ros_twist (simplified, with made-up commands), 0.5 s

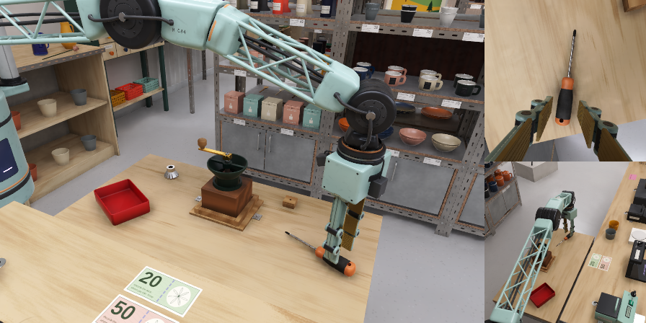R 1112 182 865, 0 0 -100, 34 94 0, 50. Base. Camera 1168 -457 1417, -38 78 -49, 89 45 2

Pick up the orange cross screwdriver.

twist: {linear: {x: 0.000, y: -0.001, z: -0.064}, angular: {x: 0.00, y: 0.00, z: 0.00}}
gripper: {position: 0.050}
cmd_vel: {linear: {x: 0.000, y: 0.000}, angular: {z: 0.000}}
